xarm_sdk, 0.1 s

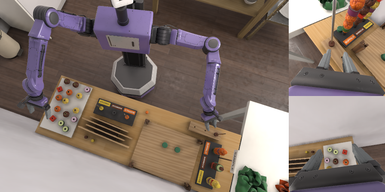R 631 -402 254, 60 -12 -79, -20 -98 0, 94. L 571 621 86, 61 36 -71, 51 -86 0, 39. Base. Camera 701 207 1303, -23 -3 -97, -12 99 0
right.set_servo_cartesian([630.7, -402.1, 253.5, 179.9, -38.0, -11.6])
right.set_gripper_position(850)
left.set_servo_cartesian([571.3, 620.8, 86.0, 179.7, -44.9, 30.8])
left.set_gripper_position(349)
base.move(0.0, 0.0, 0.0)

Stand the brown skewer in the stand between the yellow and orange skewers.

right.set_servo_cartesian([631.0, -402.6, 253.0, 180.0, -37.9, -11.7])
left.set_servo_cartesian([593.1, 659.4, 75.8, 180.1, -45.2, 33.1])
